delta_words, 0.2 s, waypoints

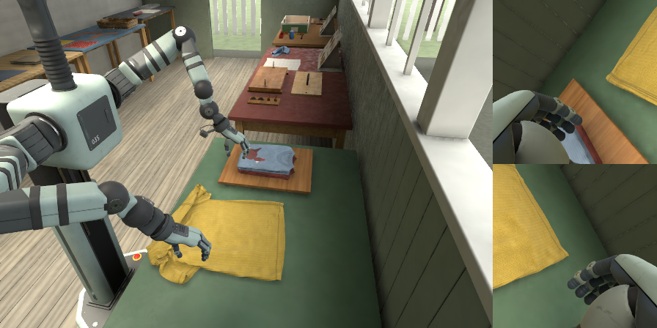R -155 643 515, 1 100 0, 99 -1 14, 48, tips 13 9 104, 18 70 106, 3 70 105, -10 70 102. L -51 647 979, 1 100 0, -97 1 23, 48, tips 13 -9 104, 17 -69 106, 3 -70 105, -11 -70 102. Base. Camera 1610, -1 58 82, 100 2 0

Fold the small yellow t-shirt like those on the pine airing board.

R left 1 up 1 away 2 tipaway 0 open 1t500500500i500501500m500500500r499500500 L left 1 away 2 tipaway 0t500500500i500500500m500501499r500500500 B514494500
